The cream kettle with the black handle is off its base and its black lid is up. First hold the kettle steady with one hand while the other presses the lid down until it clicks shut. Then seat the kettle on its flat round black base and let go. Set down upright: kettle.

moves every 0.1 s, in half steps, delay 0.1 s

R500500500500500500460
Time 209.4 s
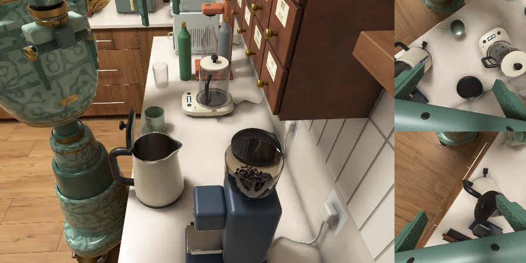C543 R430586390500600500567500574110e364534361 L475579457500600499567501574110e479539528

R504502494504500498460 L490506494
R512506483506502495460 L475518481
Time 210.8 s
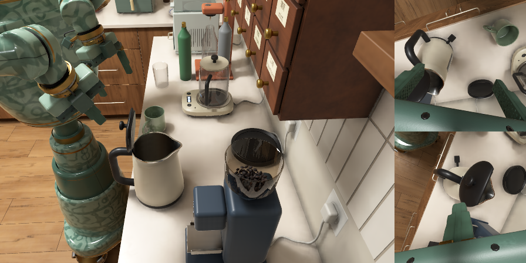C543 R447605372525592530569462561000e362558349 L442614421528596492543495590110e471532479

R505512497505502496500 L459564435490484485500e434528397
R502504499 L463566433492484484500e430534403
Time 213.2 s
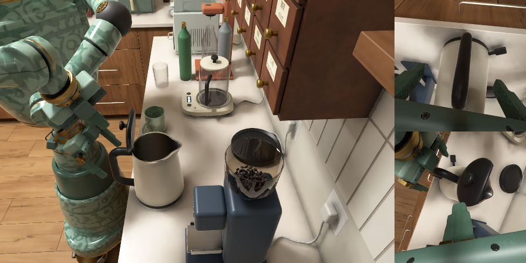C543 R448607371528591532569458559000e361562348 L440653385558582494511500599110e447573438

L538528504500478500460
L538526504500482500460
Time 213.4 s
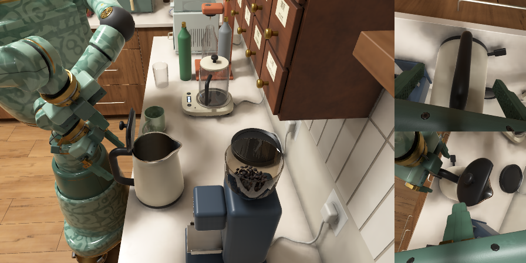C543 R448607371528591532569458559000e361562348 L443656385558582498504500600110e448577439

L532520502497490499460
L526512503497496499464
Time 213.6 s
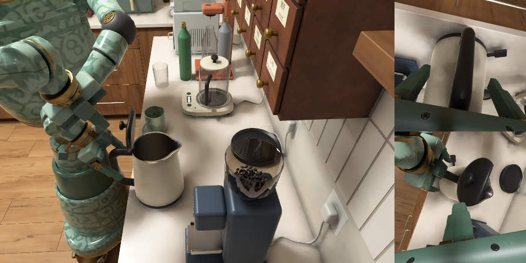C543 R448607371528591532569458559000e361562348 L448659385557582503496499600077e449580439

L519506502500500500500
L512502501
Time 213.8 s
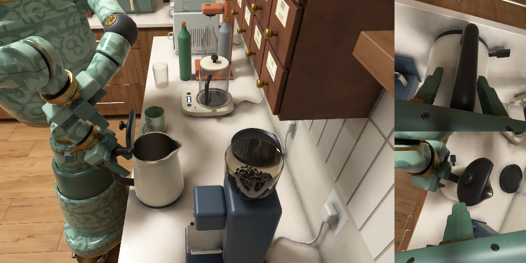C543 R448607371528591532569458559000e361562348 L451660386558582503494501600042e450581440

L510500502
L507498501
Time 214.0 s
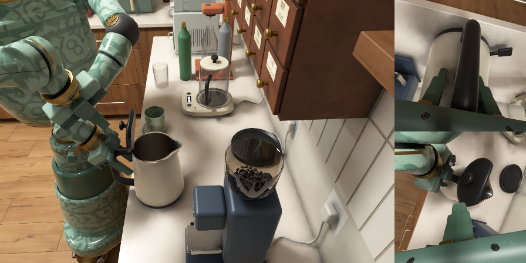C543 R448607371528591532569458559000e361562348 L452661386558582503495500600041e450581440

L507498501
hold
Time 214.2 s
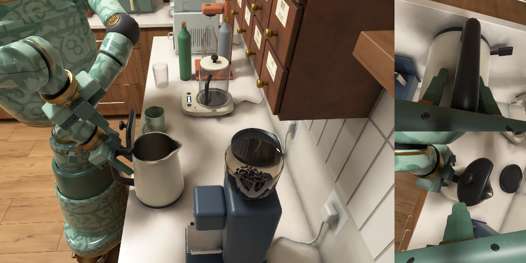C543 R448607371528591532569458559000e361562348 L453661386558582503495500600042e451581440

hold
L507500501500500500460
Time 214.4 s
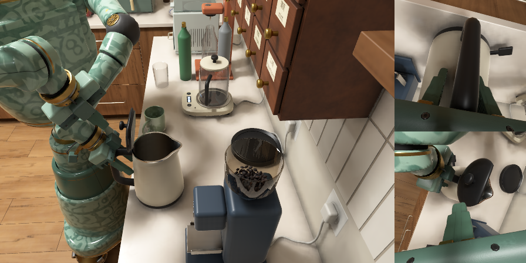C543 R448607371528591532569458559000e361562348 L453661386557582503495500600042e451581441

L507500501499500498460
L507500501499500498460
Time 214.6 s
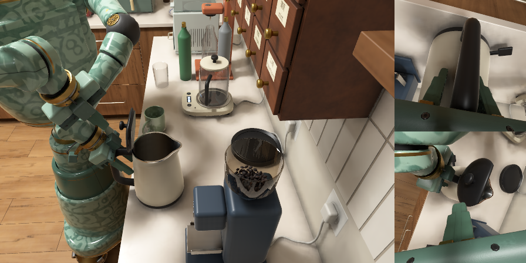C543 R448607371528591532569458559000e361562348 L452661386557582503495500600025e451581441

hold
hold
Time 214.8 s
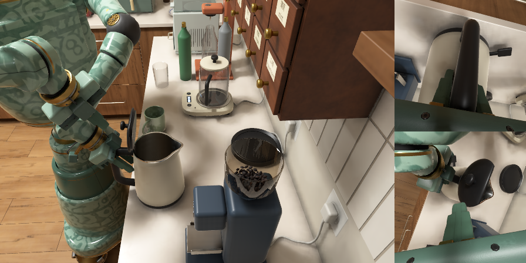C543 R448607371528591532569458559000e361562348 L453661386557582503495500600024e451581441

hold
R507512514
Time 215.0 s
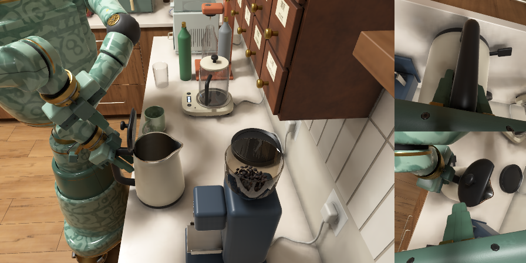C543 R448607371528591532569458559000e361562348 L453661386557582503495500600024e451581441

R515524526
R528534531
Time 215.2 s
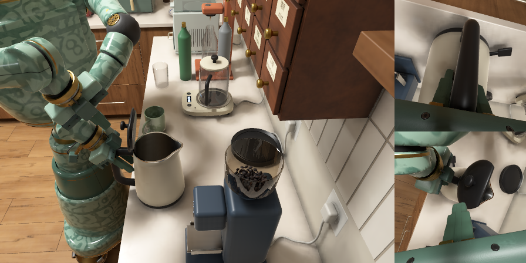C543 R449609373528591532569458559000e362562348 L453661386557582503495500600024e451581441

R543536528
R556530519
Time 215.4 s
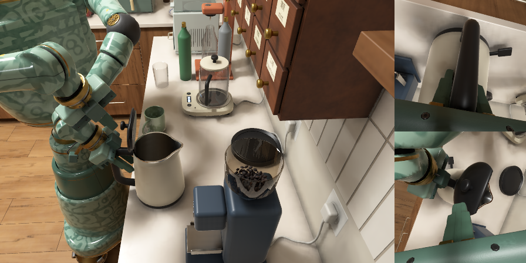C543 R453613377528591532569458559000e365564349 L453661386557582503495500600024e451581441

R567522510
R567526505
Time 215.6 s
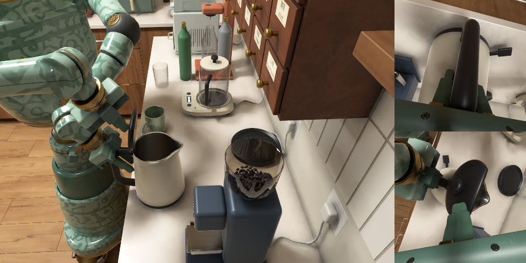C543 R459616378528591532569458559000e371566352 L453661386557582503495500600024e451581441

R564536504
R557546503
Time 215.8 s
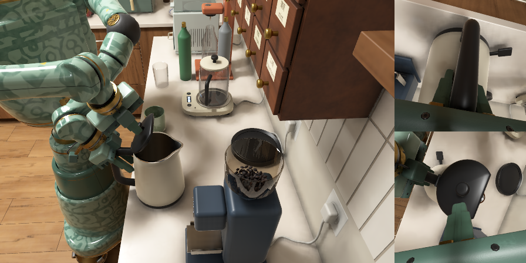C543 R467619379527591532569458559000e378568357 L453661386557582503495500600024e451581441

R547552501
R534552501
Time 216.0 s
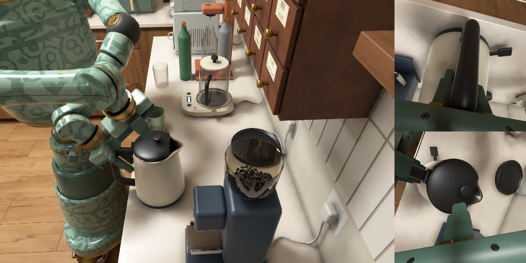C543 R472624379527591532569458559000e384571362 L453661386557582503495500600024e451581441

R523548502500500500500
R513540500
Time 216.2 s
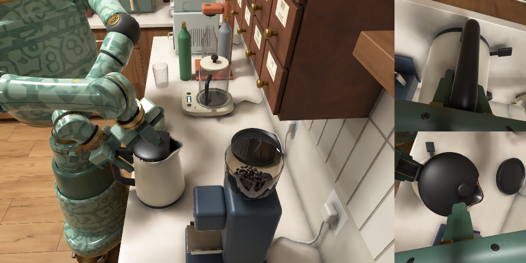C543 R476630379527591532569458559000e388575366 L453661386557582503495500600024e451581441

R507530501
R503516501
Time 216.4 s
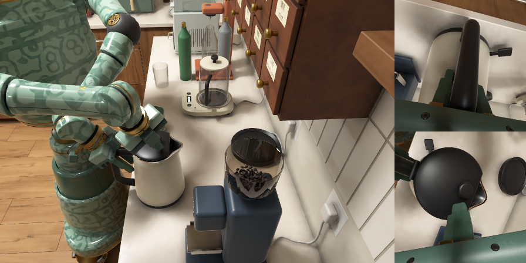C543 R477634379527591533569458559000e390578368 L453661386557582503495501600024e451581441

hold
hold
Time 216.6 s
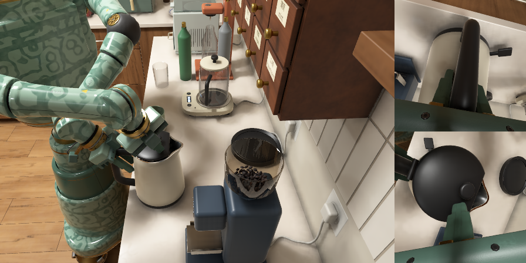C543 R477636379527591532569458559000e391579369 L453661386557582503495501600024e451581441

hold
R500504500
R500508500
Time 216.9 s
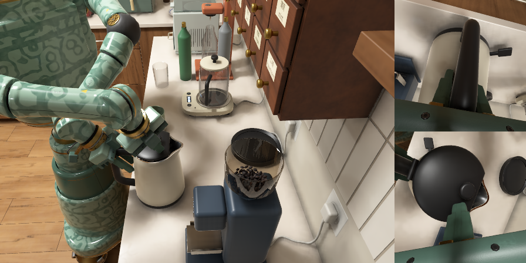C543 R477636379528591532569458559000e390579369 L453661386557582503495501600024e451581441

R500512500
R500516500
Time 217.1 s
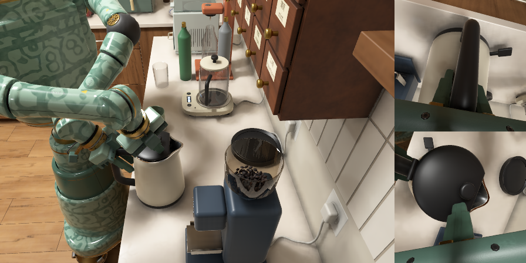C543 R477636379528590532569458559000e390579369 L453661386557582503495501600024e451581441

R500518500
R500520500498498501500
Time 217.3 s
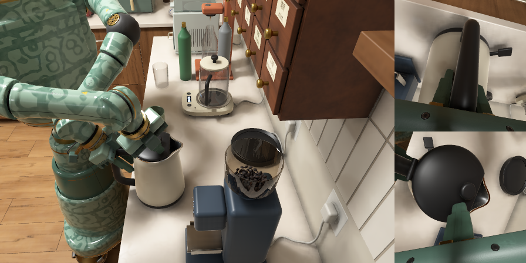C543 R477637379528590532569458559000e390580369 L453661386557582503495501600024e451581441

R500522500
R500526500
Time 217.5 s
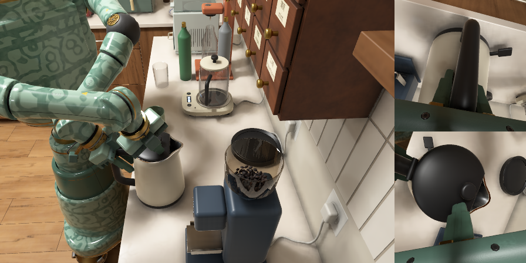C543 R477637379528590532569457559000e390580369 L453661386557582503495501600024e451581441

R500530500
R502502499500500500500 L502500499500500500500
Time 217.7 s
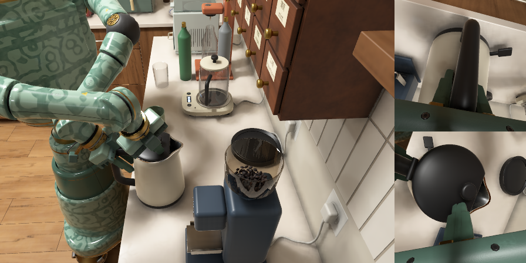C543 R477637379528590532568457559000e390580369 L453661386557582503495501600024e451581441

R502502499499500503500
hold
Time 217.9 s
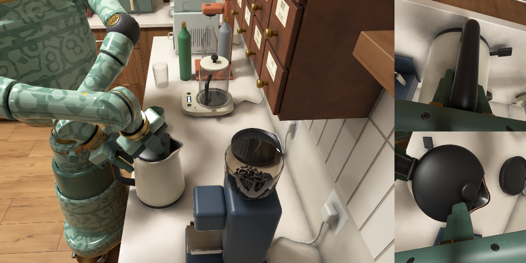C543 R477637379528590533569457559000e390580369 L453661386557582503495501600024e451581441

hold
hold
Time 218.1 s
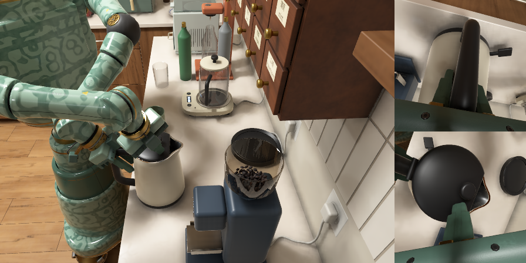C543 R477637379528590532569458559000e391580369 L453661386557582503495501600024e451581441

hold
R488476493
R472446483
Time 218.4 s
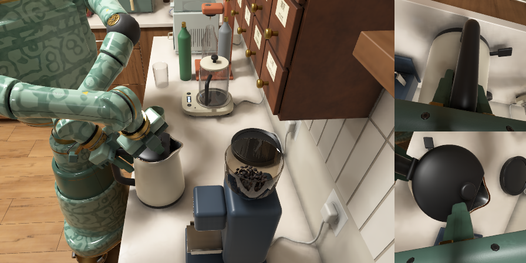C543 R477637379528590532569458559000e391580369 L453661386557582503495501600024e451581441

R456428468
R444424458
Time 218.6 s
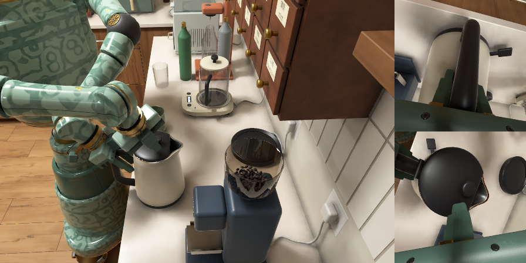C543 R474631377528591532569458559000e387576365 L453661386557582503495501600024e451581441

R435430449 L503494501
R430442443500498500540 L504486500
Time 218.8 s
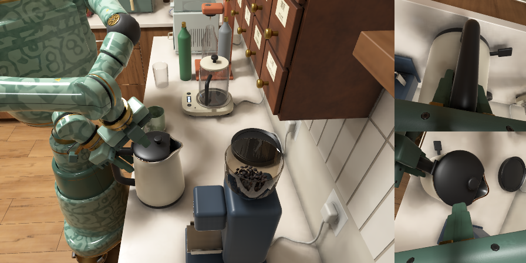C543 R468623373528591532569458559000e381571359 L453661386557582503495501600024e451581441

R425450439500498500540 L505472502
R424458439501500502540 L506460504500500496500
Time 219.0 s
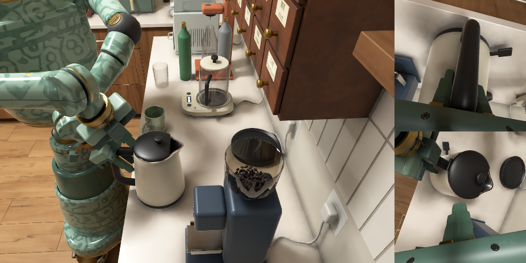C543 R461617366528591532569458559003e373568354 L453660386556583503495500600024e452581441

R432468448501500502540 L515450508
R447478459498500501540 L519442511499500489500
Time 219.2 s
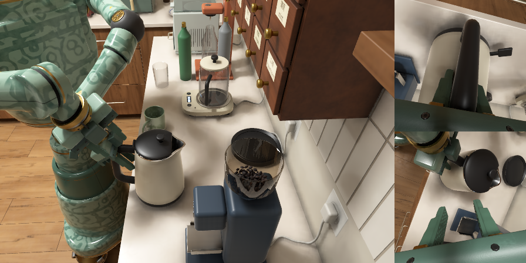C543 R453612359528591532569458559043e365565350 L454657386554584503494500600024e454578442

R471488476498500501538 L521452512
R490496494 L520470510
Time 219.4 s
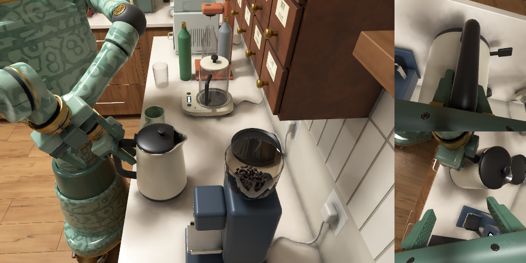C543 R447610355528591532569458559083e360564347 L456652387555583503494500600024e456574443

hold
L504488503
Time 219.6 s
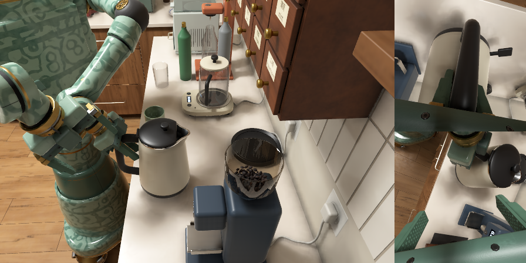C543 R446609353528591532569458559110e359563347 L458650388555583502495501600024e458572445

R496498502
L498490501501500488500
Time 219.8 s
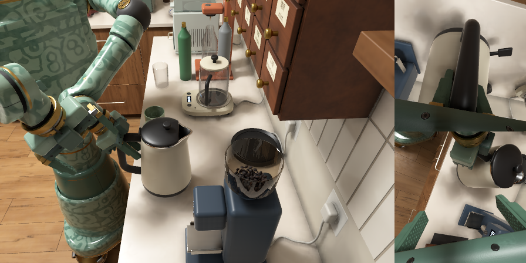C543 R446610353527591532569458559110e359563347 L459650388555583503494501600024e458572445

L498490501
hold
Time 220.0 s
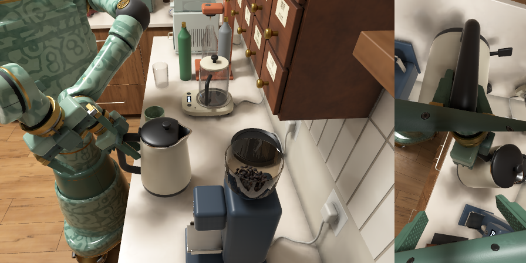C543 R446609353527591532569458559110e359563347 L459650388556582503494500600024e458572445

L498490501498500492500
L499490503500500491500
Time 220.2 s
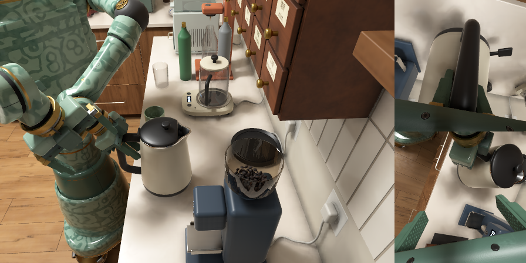C543 R446609353527591532569459559110e359563347 L459650388557582503494500600024e457572444

hold
R495496504
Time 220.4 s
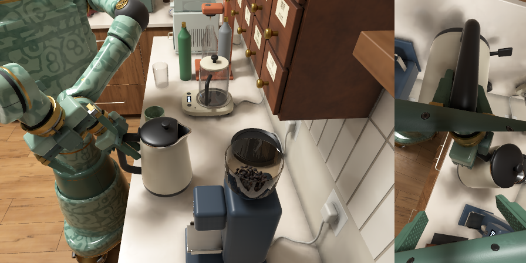C543 R446609353527591532569459559110e359563347 L459650388558582503494501600024e457572444

L496490502500500491500
R496498502
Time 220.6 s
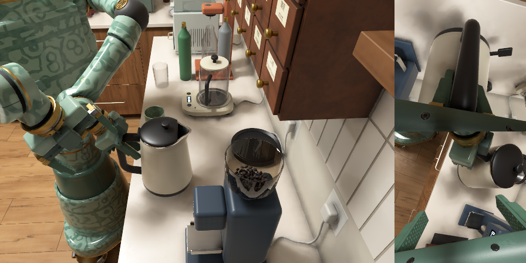C543 R446609354527591532569459559110e359563347 L459649388558582503495500600024e457572444

L498490501
hold
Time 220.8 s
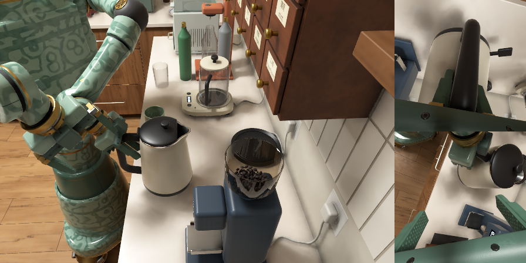C543 R446609354527591532569459559110e359563347 L459649389558581503494500600024e457572444

L504492505
L514492511
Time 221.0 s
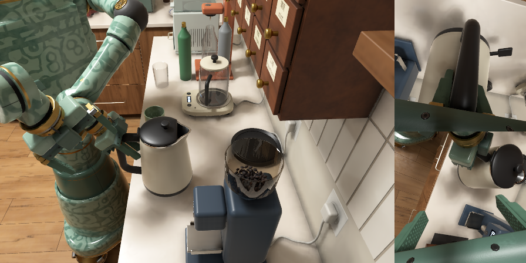C543 R446609354527591532569458559110e359563347 L459649388558581503494500600024e457572444

L529492519
L544492525
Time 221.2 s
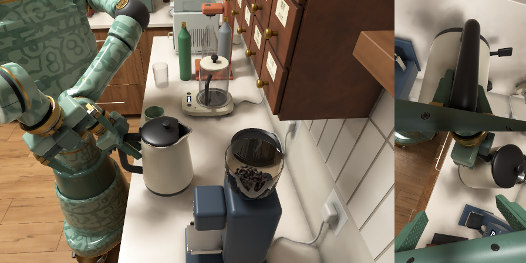C543 R446609353527591532569458559110e359563347 L460650389558581503495500600024e458572445

L554492534
L565492537
